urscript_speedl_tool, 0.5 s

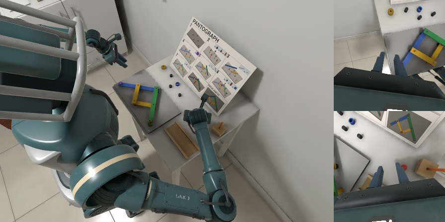R 108 852 460, 9 87 49, 99 -1 -17, 35. L -252 812 765, 49 87 9, 18 0 -98, 27. Base. Camera 928, -3 87 50, 100 4 0

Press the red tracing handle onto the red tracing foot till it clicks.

speedl(in_tool([-0.019, 0.073, -0.008, 0.00, 0.00, 0.01]), a=5) # right
rq_move(174) # right
speedl(in_tool([0.000, 0.000, 0.000, 0.00, 0.00, 0.00]), a=5) # left
rq_move(193) # left
set_base([0.000, 0.000, 0.000])
